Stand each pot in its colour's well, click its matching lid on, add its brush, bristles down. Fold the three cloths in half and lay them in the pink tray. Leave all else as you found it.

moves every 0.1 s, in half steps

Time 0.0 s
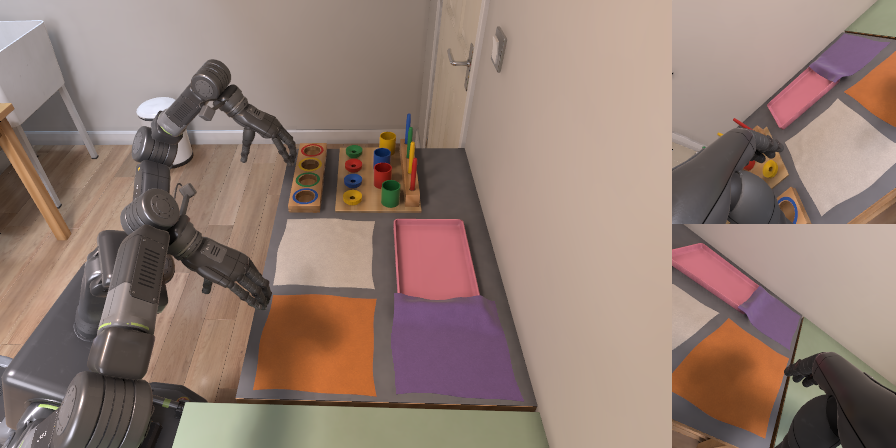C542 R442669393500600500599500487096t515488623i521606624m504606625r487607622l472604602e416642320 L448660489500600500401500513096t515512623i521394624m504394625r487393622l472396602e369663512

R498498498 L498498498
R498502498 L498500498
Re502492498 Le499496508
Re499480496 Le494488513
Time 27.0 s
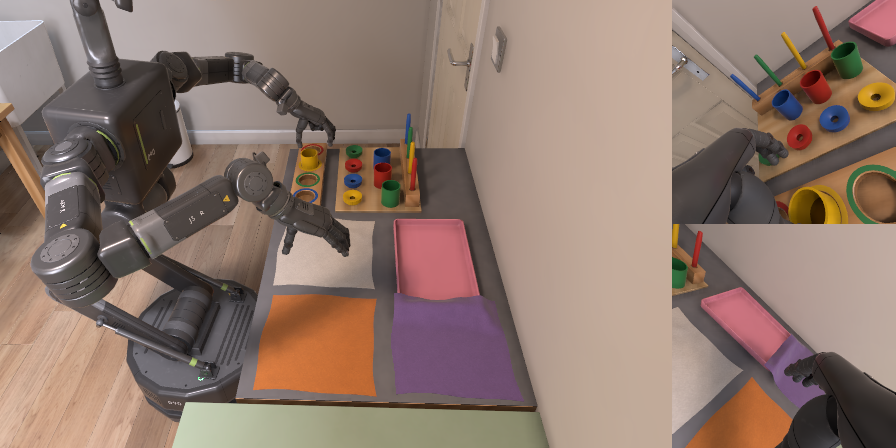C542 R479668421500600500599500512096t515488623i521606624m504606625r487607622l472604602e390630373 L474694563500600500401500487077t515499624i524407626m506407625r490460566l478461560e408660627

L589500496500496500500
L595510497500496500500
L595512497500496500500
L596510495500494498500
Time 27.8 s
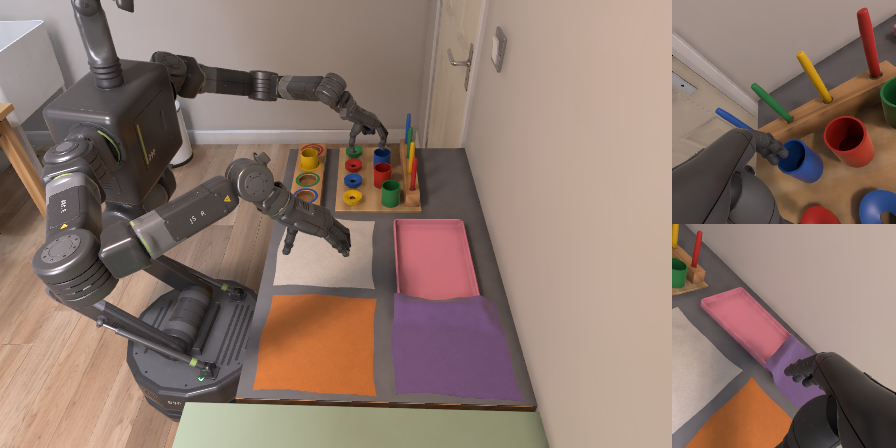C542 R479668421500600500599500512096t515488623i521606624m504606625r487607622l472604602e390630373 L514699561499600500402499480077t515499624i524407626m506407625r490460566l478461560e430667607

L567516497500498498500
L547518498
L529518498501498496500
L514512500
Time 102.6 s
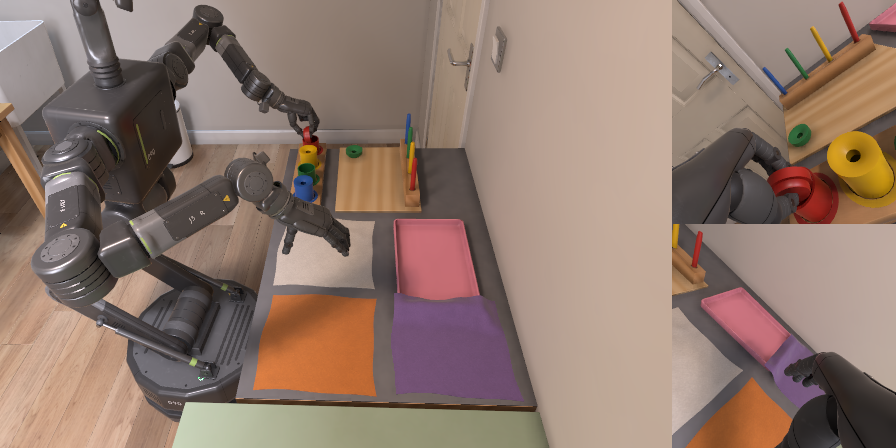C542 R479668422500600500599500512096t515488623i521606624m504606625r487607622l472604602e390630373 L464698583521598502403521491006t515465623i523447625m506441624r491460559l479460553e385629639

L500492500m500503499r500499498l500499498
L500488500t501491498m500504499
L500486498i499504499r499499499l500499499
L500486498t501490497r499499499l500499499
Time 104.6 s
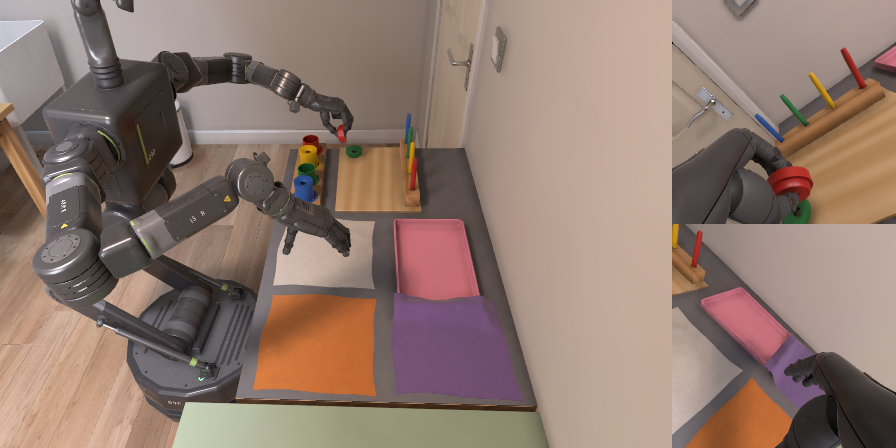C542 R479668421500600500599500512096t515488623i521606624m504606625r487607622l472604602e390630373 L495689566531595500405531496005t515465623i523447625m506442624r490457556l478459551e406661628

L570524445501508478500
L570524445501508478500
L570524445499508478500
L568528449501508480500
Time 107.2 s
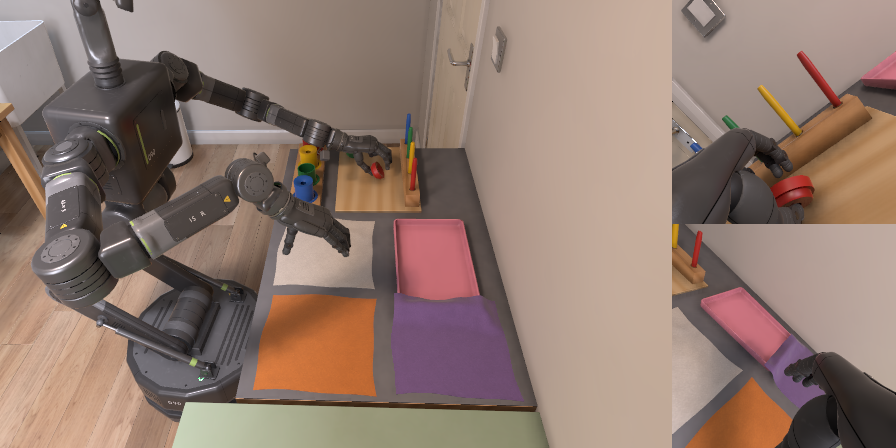C542 R479668421500600500599500512096t515488623i521606624m504606625r487607622l472604602e390630373 L521710548550587498413550504040t515481625i523427626m506426625r490459560l479461555e418683606

Lr500501505l500500502
hold
Lr500500502l501500502
Lr500500501
Lr500500501l500500502
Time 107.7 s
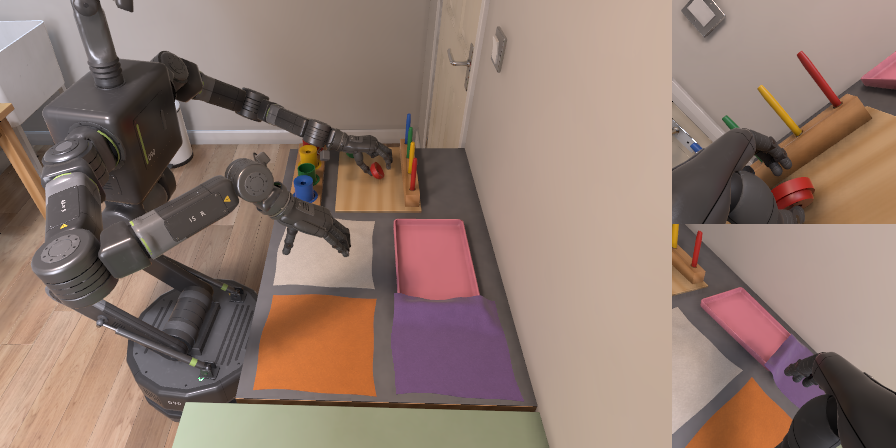C542 R479668421500600500599500512096t515488623i521606624m504606625r487607622l472604602e390630373 L521711548550587498413550504042t515482624i523424625m506425625r490460566l479461559e418683606

Ll500500502
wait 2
L496498499500500502500t500502500i500498500m500498500
L492500501499500504500t500503500m500497500
L488500500501500506500t500505500i500496500m500495500
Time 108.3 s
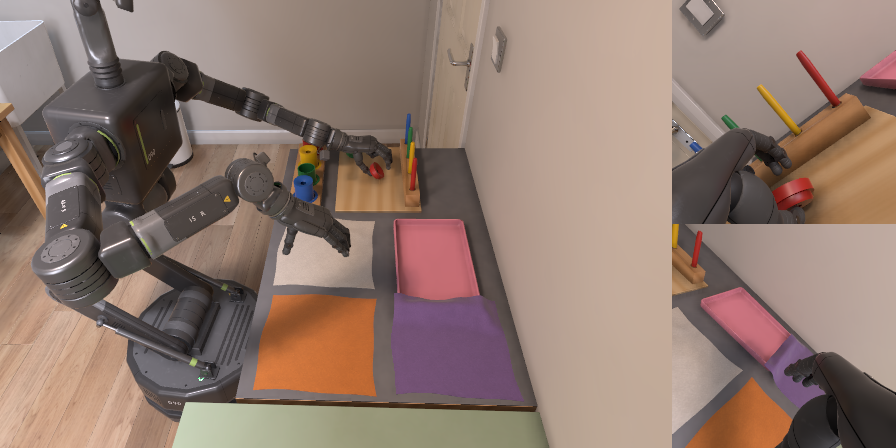C542 R479668421500600500599500512096t515488623i521606624m504606625r487607622l472604602e390630373 L521711548549587498413549504044t515483624i523423625m506424625r490460566l479461560e418683606

L486500500501500508500t500502500i500498500m500498500
L484498500501500510500t500505500i500495500m500496500
L482500501500500512500t500502500i500498500m500498500
L479498503500500514500t500506500i500494500m500494500
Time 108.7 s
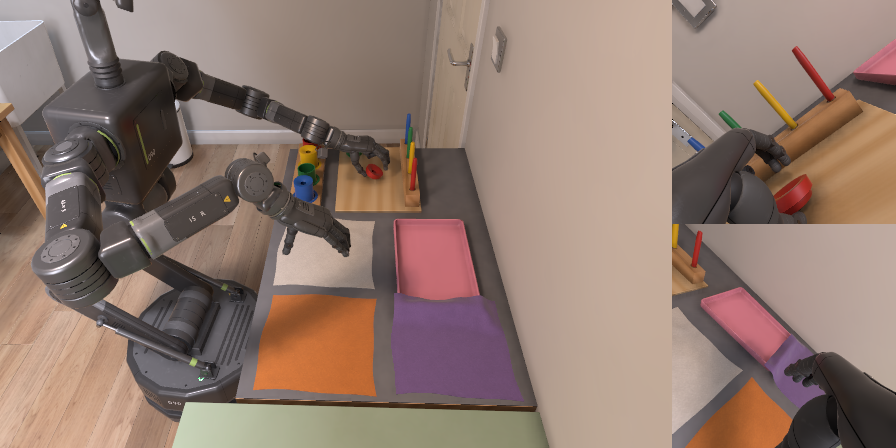C542 R479668421500600500599500512096t515488623i521606624m504606625r487607622l472604602e390630373 L517711548542591498409542504054t515488624i523419625m506419625r490460566l479461560e419681607

L477498503500500514500t500502500i500498500m500498500
L480496501500500514500t500507500i500493500m500494500
L484496500500500514500m500495500
L492494501501502508500
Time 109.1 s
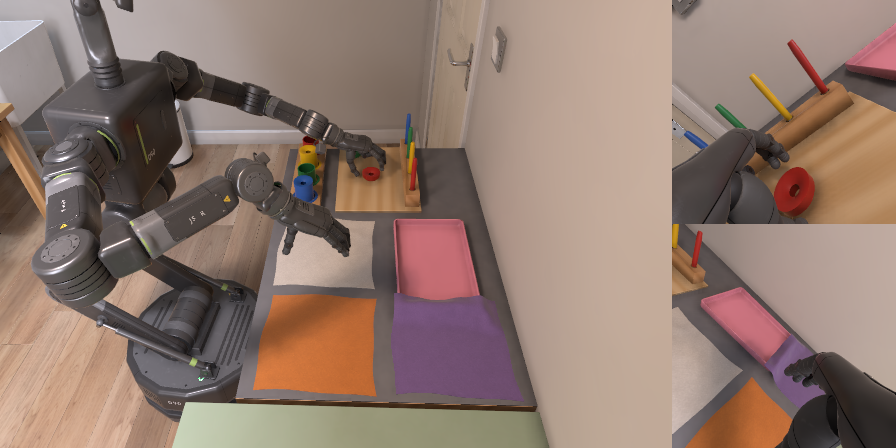C542 R479668421500600500599500512096t515488623i521606624m504606625r487607622l472604602e390630373 L513711549532595498405532504067t515494624i523412626m507412625r490460566l479461560e419679608

L496496501
hold
L498498500
L500498500500498502500
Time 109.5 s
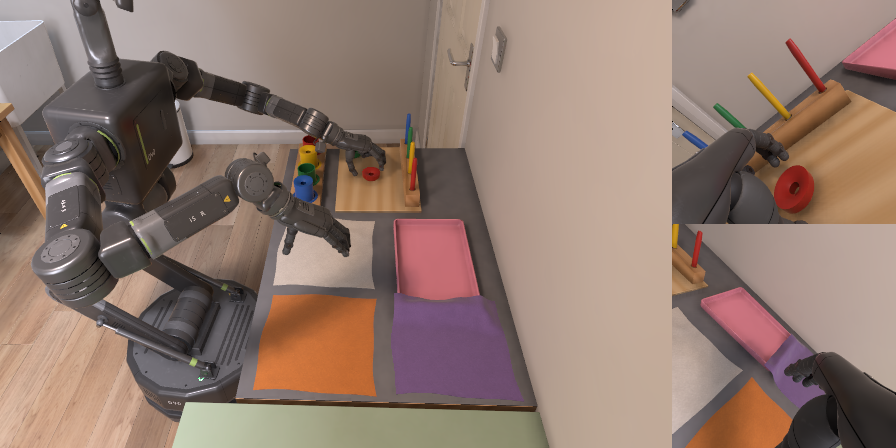C542 R479668421500600500599500512096t515488623i521606624m504606625r487607622l472604602e390630373 L512711549531595498405531505070t515496624i523411626m507411625r490460566l479461560e420678609

L500498500499498504500
L502498500499498506500t500501500i500499500m500499500
L506498501501498508500e515488496
L506498501501498510500t500502500i500498500m500498500
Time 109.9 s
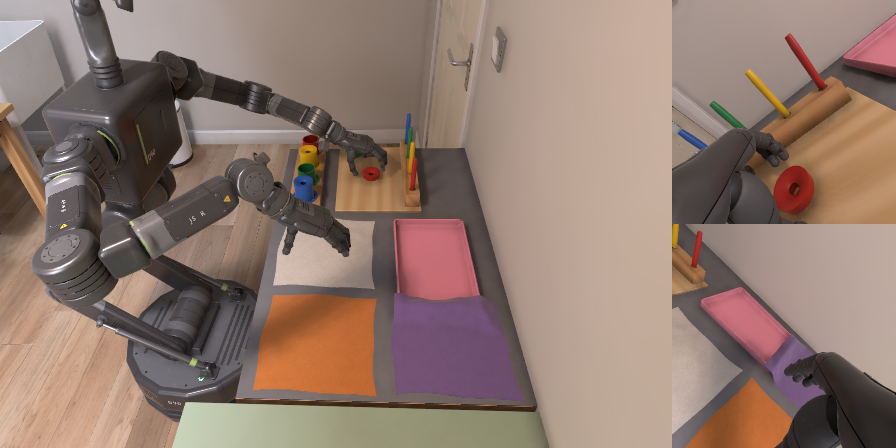C542 R479668421500600500599500512096t515488623i521606624m504606625r487607622l472604602e390630373 L513711549527596499404527503071t514496624i523410626m507410625r490460566l479461560e422677608

L508496503500498512500
L506498501500498512500t501502500i500498500m500498500
L506498501500498512500
L504500503500498512500
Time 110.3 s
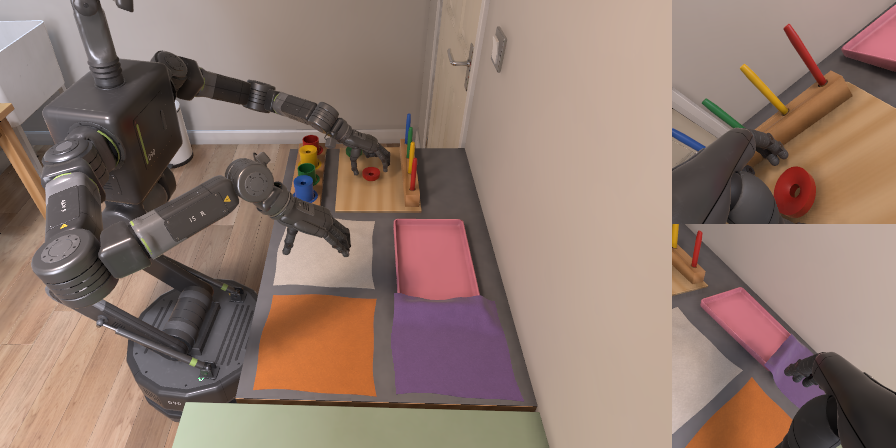C542 R479668421500600500599500512096t515488623i521606624m504606625r487607622l472604602e390630373 L515712549517599499401517502075t515498624i523408626m507408625r490460566l479461560e425676606

L504500501500498512500
L502502500500498512500
L500504500500498512500
L500506502500498512500
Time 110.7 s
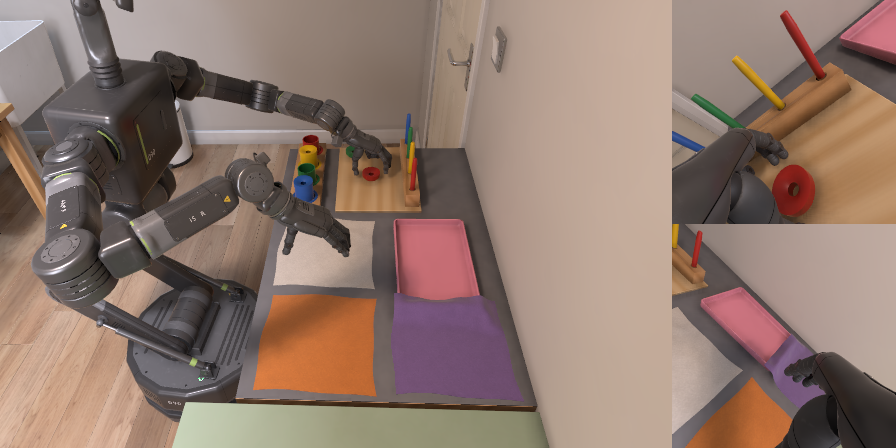C542 R479668421500600500599500512096t515488623i521606624m504606625r487607622l472604602e390630373 L515713549507600500400507500075t515498624i523408626m507408625r490460566l479461560e428674603

L500506500498498512500
L500506500500498512500
L500504500501500508500
L500502502499500504500
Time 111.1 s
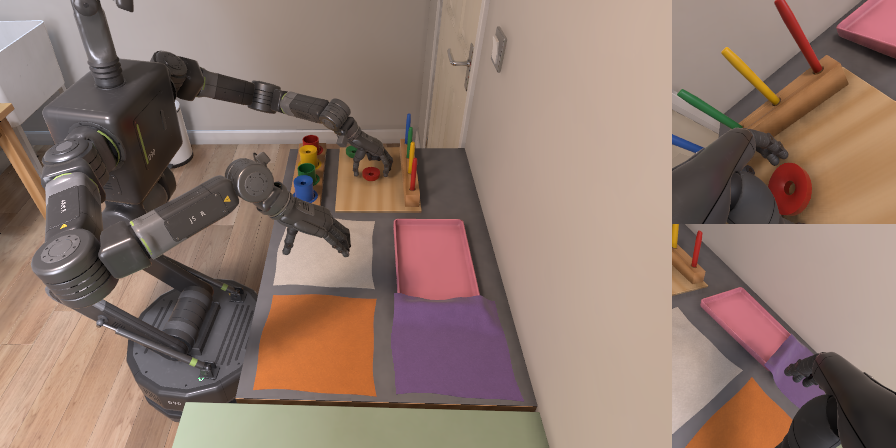C542 R479668421500600500599500512096t515488623i521606624m504606625r487607622l472604602e390630373 L515714549500600500400500500075t515498624i523408626m507408625r490460566l479461560e430674601

L498500502500500502500
hold
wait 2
Lt500495500i500504500m500505500
hold
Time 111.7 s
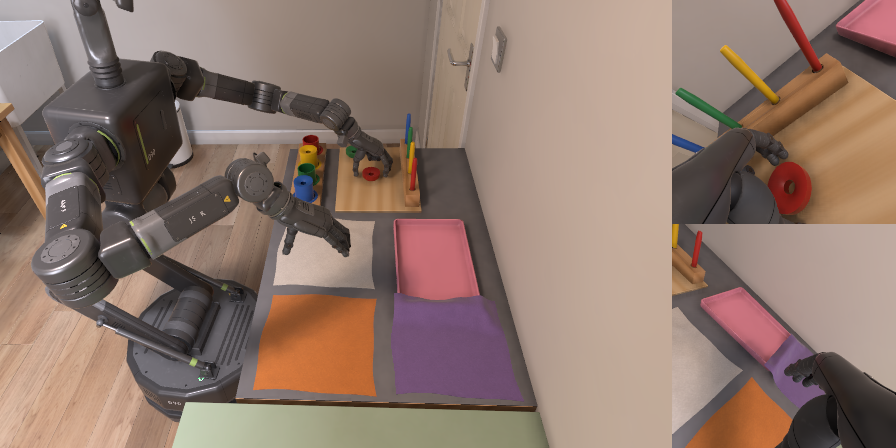C542 R479668421500600500599500512096t515488623i521606624m504606625r487607622l472604602e390630373 L515715549499600500400499500074t515498624i523409626m507409625r490460566l479461560e430674601

Li500504500m500505500
Lt500496500i500504500m500505500
Lt500496500i500504500m500505500
Lt500496500i500504500m500505500
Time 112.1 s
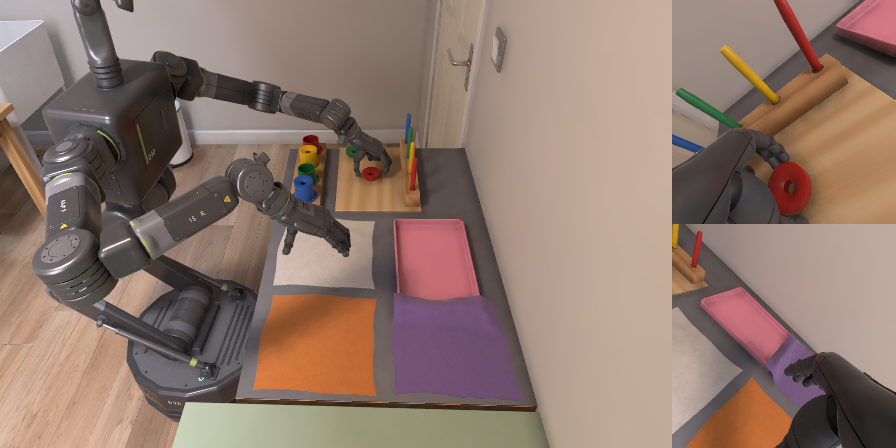C542 R479668421500600500599500512096t515488623i521606624m504606625r487607622l472604602e390630373 L515715549500600500400500500061t515492624i523415626m507416625r490460566l479461560e430674601

Lt500496500i500504500m500505500
Lt500496500i500504500m500505500
Lt500496500i500505500m500505500
Lt500496500i500505500m500505500
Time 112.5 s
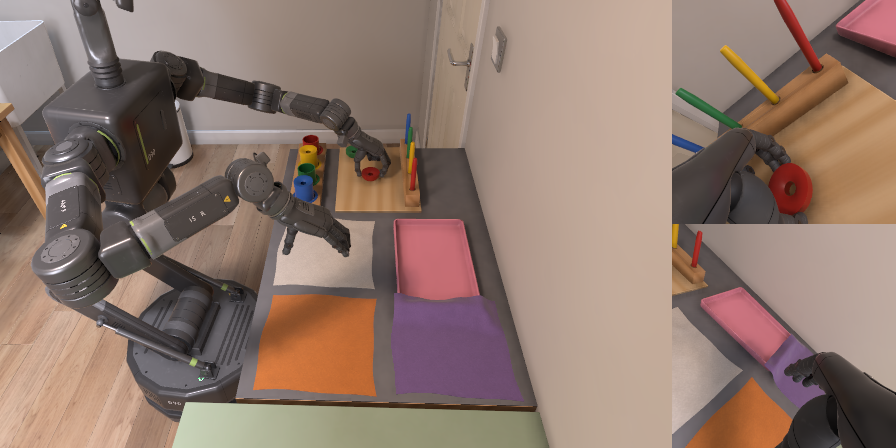C542 R479668421500600500599500512096t515488623i521606624m504606625r487607622l472604602e390630373 L515715549500600500400500500052t516488625i523420626m506421625r490460566l479461560e430674601

Lt499501500i500505500m500499500
Li500505500m500499500
Lt500488499m500506499r500500499l500500499
Lt502473496i499509498m499513497r500500497l501500497
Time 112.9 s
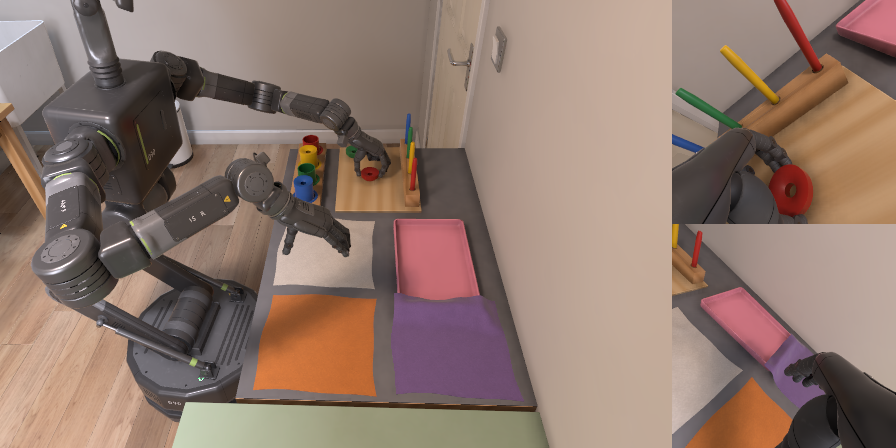C542 R479668421500600500599500512096t515488623i521606624m504606625r487607622l472604602e390630373 L515715549500600500400500500051t515489625i524423626m507422625r490460566l478461560e430674601

Lt504464491i499514497m499516495
Lt503466492i499516497r500500497l501499497
Lt503466491i498518496m500518495r500500497l501500498
Lr500500497l500500498
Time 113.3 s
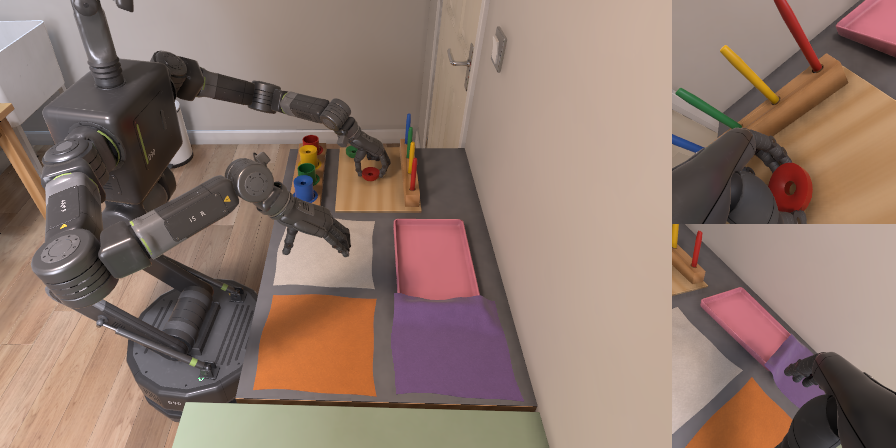C542 R479668421500600500599500512096t515488623i521606624m504606625r487607622l472604602e390630373 L515715549499600500400499500047t515485624i524423625m506423625r490460562l479460556e430674601

Lr500500497l500500498
hold
Lr500499497l500499498
L500490502
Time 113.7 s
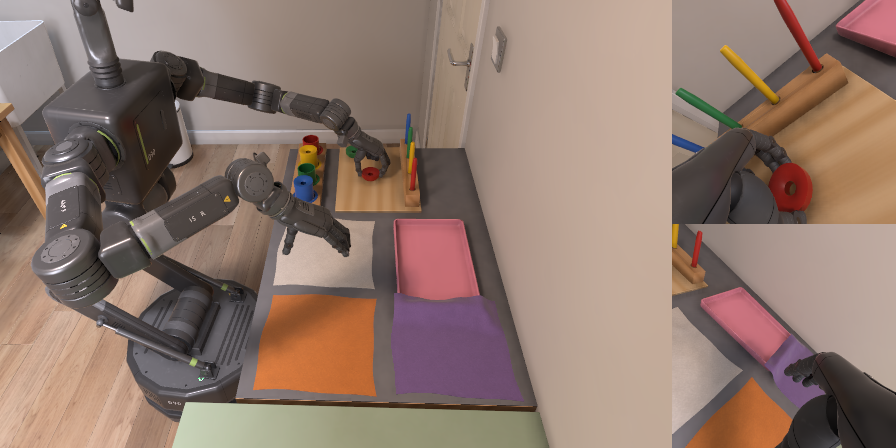C542 R479668421500600500599500512096t515488623i521606624m504606625r487607622l472604602e390630373 L515715549500600500400500500047t515485625i523423625m506424625r490460559l479460553e430674601

L500476502
L498460502r500499498l500499498
L496446501
L482440512
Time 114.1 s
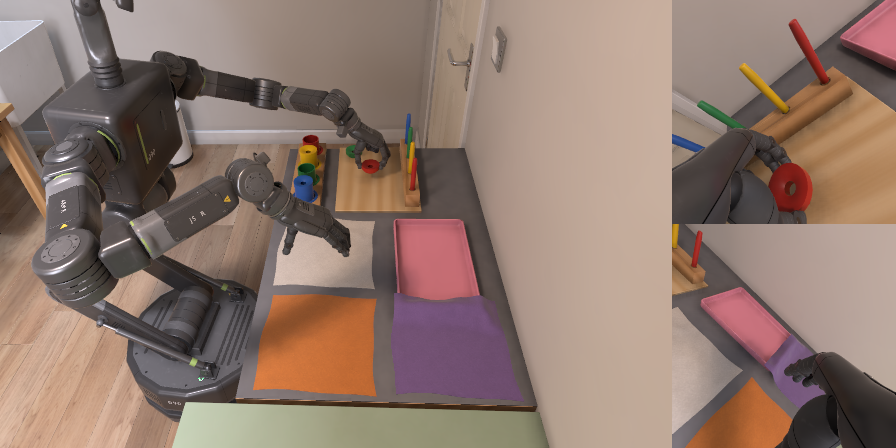C542 R479668421500600500599500512096t515488623i521606624m504606625r487607622l472604602e390630373 L514706549500600500400500500047t515485625i523423625m506424625r490459556l478459551e431671601

L460438527r499498499
L442440540
L435444547
L428454551e455468564
